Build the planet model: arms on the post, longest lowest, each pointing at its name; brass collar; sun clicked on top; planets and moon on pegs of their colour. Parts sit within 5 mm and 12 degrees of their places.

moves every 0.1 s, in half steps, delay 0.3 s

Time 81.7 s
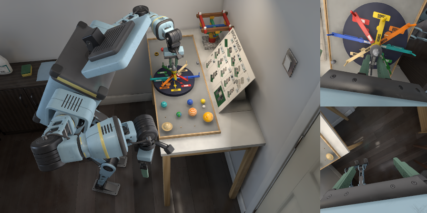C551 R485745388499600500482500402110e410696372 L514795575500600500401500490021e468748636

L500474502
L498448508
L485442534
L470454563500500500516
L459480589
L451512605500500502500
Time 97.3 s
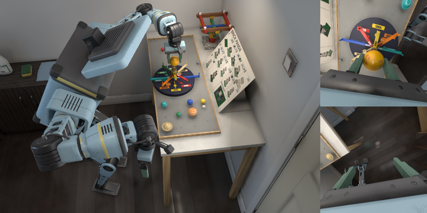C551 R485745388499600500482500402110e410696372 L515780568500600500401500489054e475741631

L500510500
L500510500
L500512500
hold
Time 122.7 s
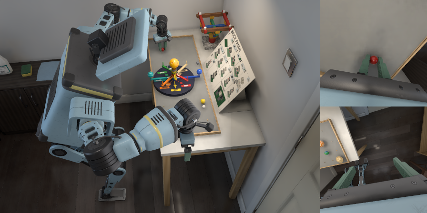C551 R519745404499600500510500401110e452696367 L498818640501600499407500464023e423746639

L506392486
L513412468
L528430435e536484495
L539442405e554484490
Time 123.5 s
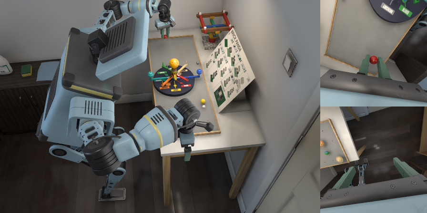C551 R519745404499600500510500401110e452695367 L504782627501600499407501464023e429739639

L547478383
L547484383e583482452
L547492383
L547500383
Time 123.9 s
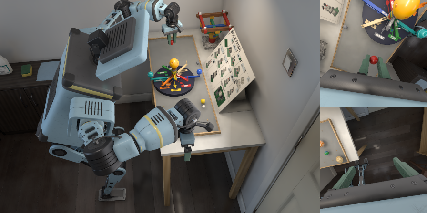C551 R519745404499600500510500401110e452696367 L514775602500600500407500464023e446737633

L545518383
L545534389
L537558407
L528574429
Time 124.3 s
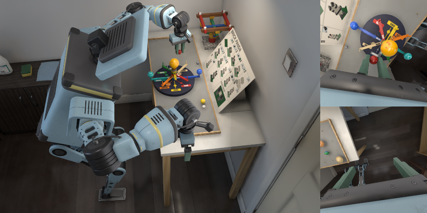C551 R519745404499600500510500401110e452695367 L524773576500600500407500464023e464734621

L515566460
L506548484
L502528496
L500512500
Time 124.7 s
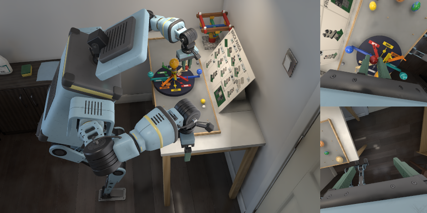C551 R519745404499600500510500401110e452695367 L533784555500600500407500464023e477739607

hold
hold
L500500500
hold
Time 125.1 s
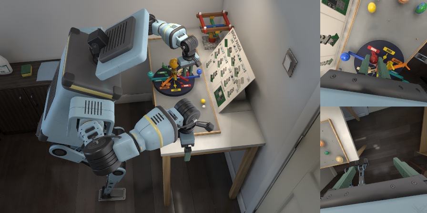C551 R519745404499600500510500401110e452695367 L534791553500600500407500464023e478743606

hold
L500502500
L502506500
L502508500
L502510500
L500510500
L500508500
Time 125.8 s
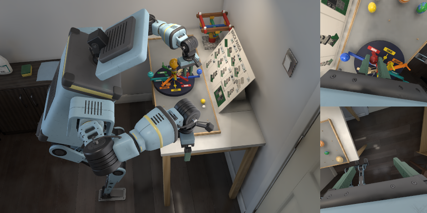C551 R519745404499600500510500401110e452695367 L534792553501600500407500464023e478743606

L500508502
L500510502
hold
L500502500
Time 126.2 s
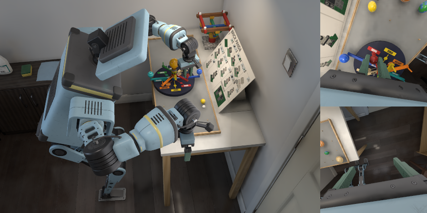C551 R519745404499600500510500401110e452695367 L534794553501600500407500464023e478744606

hold
hold
L500500500500500500508
hold
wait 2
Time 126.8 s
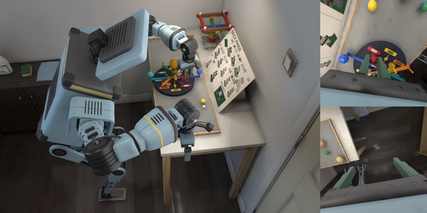C551 R519745404499600500510500401110e452695367 L534795553500600500407500464023e478745606

L500490498
L500470498
L509466482e512476484
L525482455
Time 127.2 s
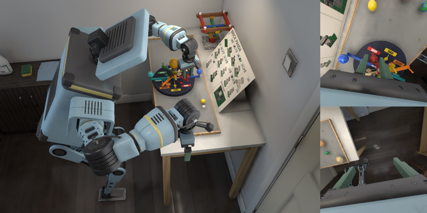C551 R519745404499600500510500401110e452695367 L534794553500600500407500464031e478744606

L540504431500500500497
L549524415
L551540407
L549548407
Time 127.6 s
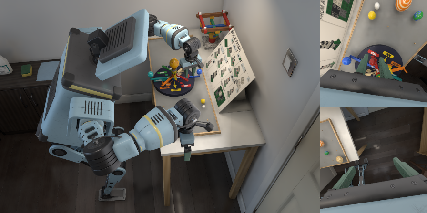C551 R519745404499600500510500401110e452695367 L538790547500600499407500464030e481741601

L549550413
L544554421
L534548439
L521538463
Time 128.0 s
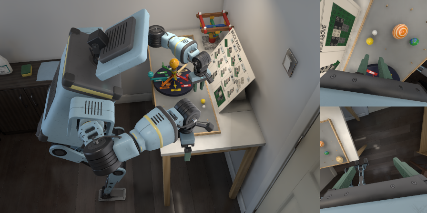C551 R519745404499600500510500401110e452695367 L550800524500600499407500464028e492746575

L513524482
L506512494
L502506498
hold
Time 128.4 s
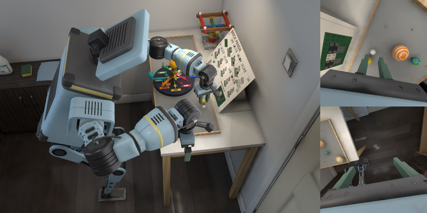C551 R519745404499600500510500401110e452695367 L555808515500600500407500464028e493749562

hold
hold
L500524500500500500497
L502548500500500500496
L502548500
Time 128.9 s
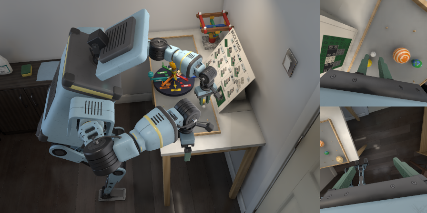C551 R519745404499600500510500401110e452695367 L556809515501600499407500464028e493750560

L500532500
L498516500
L500504500
hold
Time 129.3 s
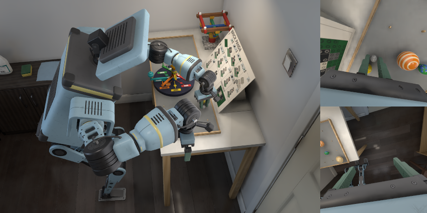C551 R519745404499600500510500401110e452695367 L556818515500600500407500464024e493754558

L500500500500500500497
L500500500500500500496
L500500500500500500497
hold
L500500500500500500497
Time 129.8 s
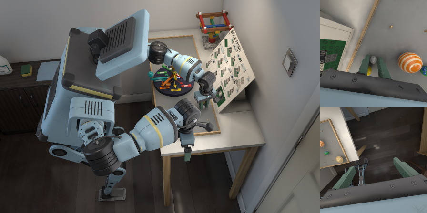C551 R519745404499600500510500401110e452695367 L556819515501600499407500464020e492755558

hold
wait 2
L500472500
L500440500
L502406500
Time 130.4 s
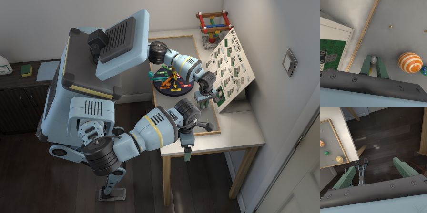C551 R519745404499600500510500401110e452695367 L556819515501600499407500464017e492755558

L500386500
L500376500
L498380502
L487400518
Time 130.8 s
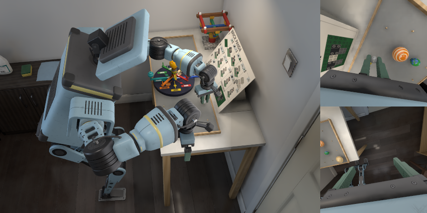C551 R519745404499600500510500401110e452695367 L556803515501600499407501464017e493749560

L471422537
L452444561
L436458580
L425470594
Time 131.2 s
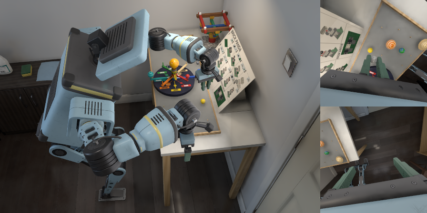C551 R519745404499600500510500401110e452695367 L553777519501600499407501464017e493734567

L423474596
L421482598
L421488598e435492608
L419498600e425482604
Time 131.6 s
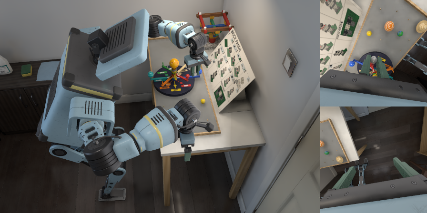C551 R519745404499600500510500401110e452696367 L539770535501600500407501464017e488732586

L419508600e417492594
L421522598
L425538592
L440564572
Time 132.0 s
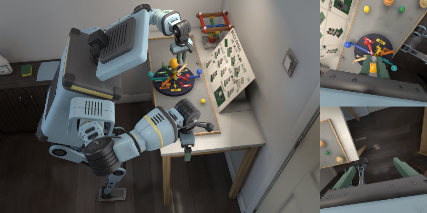C551 R519745404499600500510500401110e452696367 L520769559501600500407501464017e469730616

L460580551
L479574527
L494554508500500502500
L500530500
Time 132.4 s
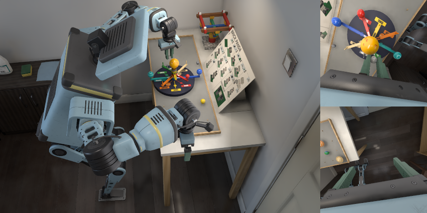C551 R519745404499600500510500401110e452695367 L506781575501600499407501464017e452737629

L500512500
L500504500
hold
hold
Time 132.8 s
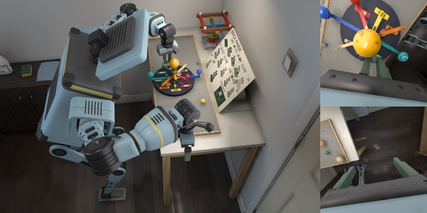C551 R519745404499600500510500401110e452695367 L506789577500600499407500464017e451740630

L500502498
L498504498
L498508498
L498510498
L498510500
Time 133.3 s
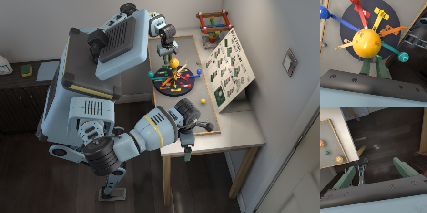C551 R519745404499600500510500401110e452695367 L506789576500600499407500464017e451741630

L500510500
L500510500
L500510500
L500508500
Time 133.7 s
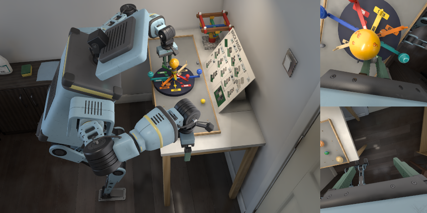C551 R519745404499600500510500401110e452695367 L505791576500600499407500464017e451741630

L500508500
hold
hold
hold
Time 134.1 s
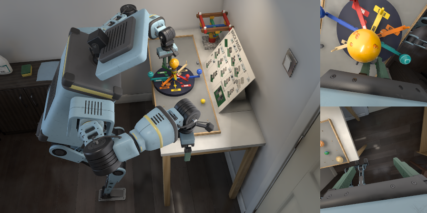C551 R519745404499600500510500401110e452695367 L505794576500600499407500464017e451742630

L500500500500500500508
hold
hold
hold
L500492500
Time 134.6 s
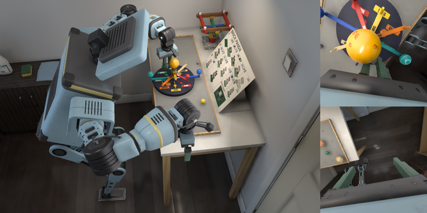C551 R519745404499600500510500401110e452695367 L505794576500600499407500464025e450742630

L500466500e504480498
L502436498
L502408492
L505402474500498500500
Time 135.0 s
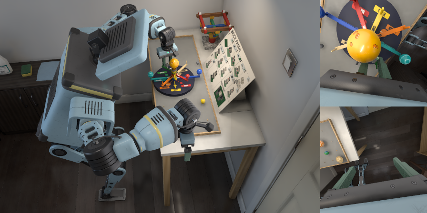C551 R519745404499600500510500401110e452696367 L505791576500600499407500464025e451741630

L512432438500494500500
L519472405500490500514
L523508387500488500500e580488434
L523532383500488500500e580494424
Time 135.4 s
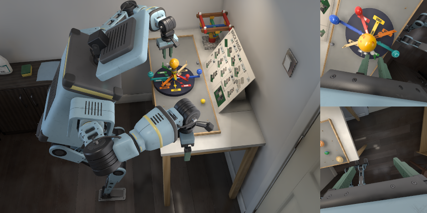C551 R519745404499600500510500401110e452696368 L506774572501600499407500463025e453735628

L521548383500490500500
L521558387500490500500
L521560389500488500500
L521566391498488500500
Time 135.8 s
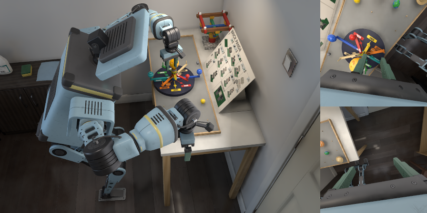C551 R519745404499600500510500401110e452695367 L512778544500600500411500454039e474733610

L521570395498490498500
L519572399500490498500
L517574402500490500500
L516570416498492500500e522532419
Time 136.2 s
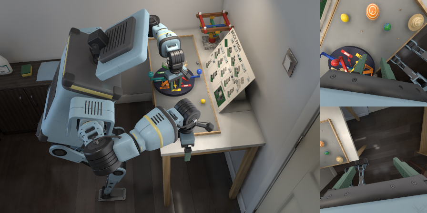C551 R519745404499600500510500401110e452695367 L516790523500600500415500448039e484738596

L512554444498496498500
L507536470498498498500
L504520488
L502508498
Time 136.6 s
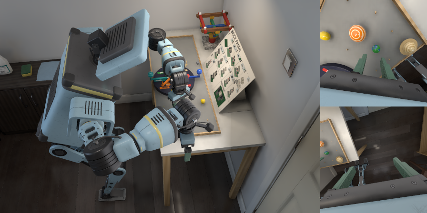C551 R519745404499600500510500401110e452695367 L519805503500600500418500442039e491746576

L500502500
L500502500
hold
hold
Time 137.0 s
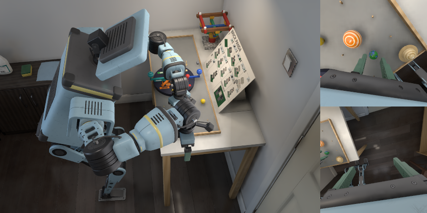C551 R519745404499600500510500401110e452695367 L520809500500600499419500442039e492749572

L502518500500498500497
L502536502500498500496
L500536502
L500526500
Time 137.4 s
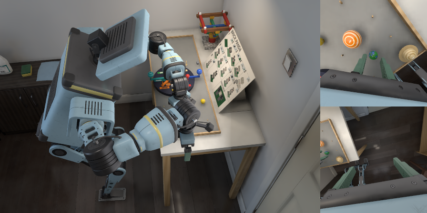C551 R519745404499600500510500401110e452696367 L520810500500600499419500442038e492749572

L500514498
L500504500
hold
L500500500500500500497
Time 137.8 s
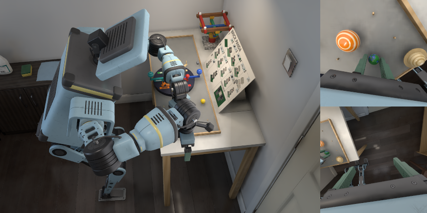C551 R519745404499600500510500401110e452696367 L520817500500600499419500441035e492753571

L500500500500500500496
L500500500500500500497
hold
L500500500500500500497
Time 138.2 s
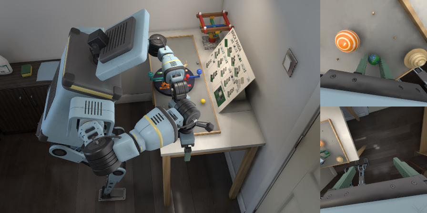C551 R519745404499600500510500401110e452696367 L520817500500600499419500441031e492753571

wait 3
L500470500
L500436500
L500404500
L500386502
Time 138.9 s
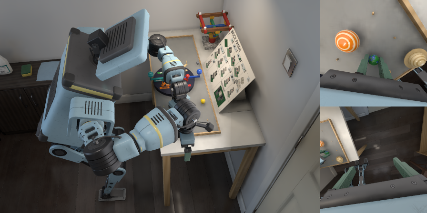C551 R519745404499600500510500401110e452696367 L520816500500600499419500441028e492752572

L498386510
L493402524502498500500
L484424560502494500500
L477442595500490502500
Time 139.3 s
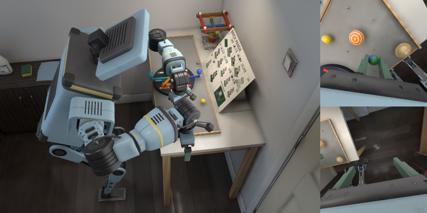C551 R519745404499600500510500401110e452696367 L520798501501600499419500441028e492743573

L473456615500488502500
L468466621500488500500e449482611
L466472623500490500500e439484608
L466478627500490502500
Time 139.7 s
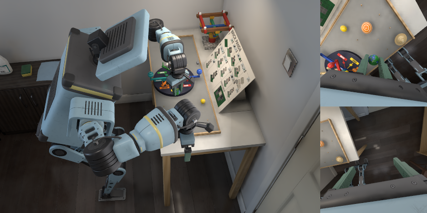C551 R519745404499600500510500401110e452696367 L517780513501600500422500438028e489734584

L466488627502488502500
L468496627502488502500
L468506627500488502500
L468518623500488500500
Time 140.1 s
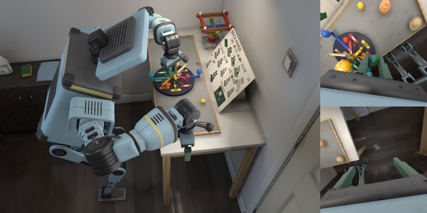C551 R519745404499600500510500401110e452695367 L510773540501600499427500431028e476731608

L471540611502490500500e408520561
L475560591502492500500e417520548
L484558556
L493544524500498500500
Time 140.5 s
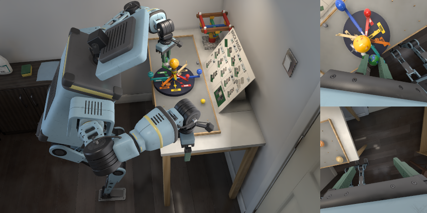C551 R519745404499600500510500401110e452695367 L503774568501600499434500425028e456735627

L500528506
L500512502
L500504500
hold
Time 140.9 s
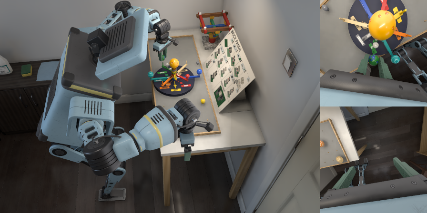C551 R519745404499600500510500401110e452695367 L499785581501600500437500422028e443739634

hold
hold
L500502500
L500506500
L500510500
